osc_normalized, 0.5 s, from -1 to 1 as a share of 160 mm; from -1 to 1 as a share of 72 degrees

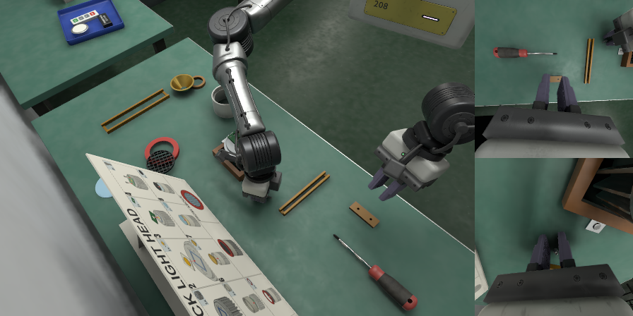R 624 -95 832, 0 0 -100, -96 -27 0, 17. L 565 141 998, 38 -18 -91, -42 -91 0, 17. Base. Camera 940 120 1537, -43 -37 -82, -57 82 -7

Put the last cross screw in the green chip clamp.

[0.003, -0.005, -0.001, 0.000, 0.000, 0.000, 0.77, 0.000, 0.000, 0.000, 0.000, 0.000, 0.000, 0.64, 0.000, 0.000, 0.000]
